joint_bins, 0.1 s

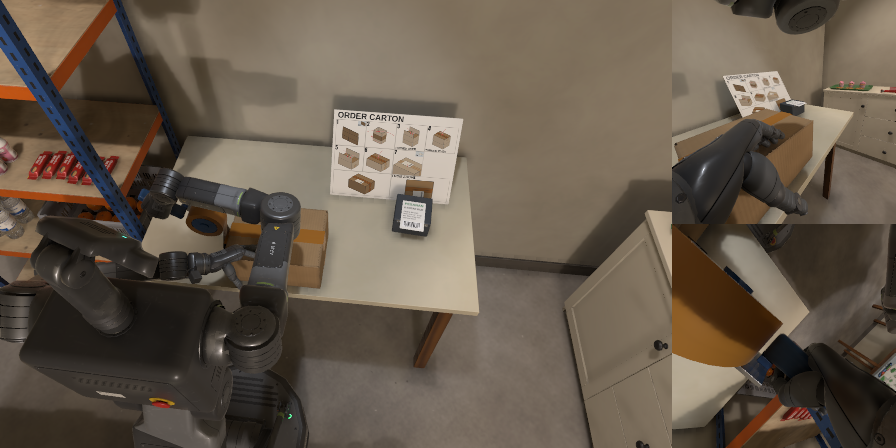R joints 79 0 -87 83 -116 59 86, 488 190 1017, 80 36 -48, -60 37 -71, 0, tips 35 62 104, 20 35 72, 6 33 72, -9 29 69, -22 28 69. L joints 35 30 -75 120 -165 35 -113, 307 -109 940, -9 -66 -75, -80 49 -34, 94, tips 15 8 124, 21 -101 126, 4 -101 125, -12 -102 121, -27 -100 105. Torso joints 373. Base. Camera -264 -407 2047, 57 7 -82, 12 -99 0

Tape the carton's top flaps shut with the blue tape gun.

128 127 128 127 128 128 128 0 128 128 128 128 128 128 128 128 128 128 128 128 128 128 128 128 128 128 128 128 128 128 250 128 128 128 128 128 128 128 128 128 128 128 128 128 128 128 128 128 128 128
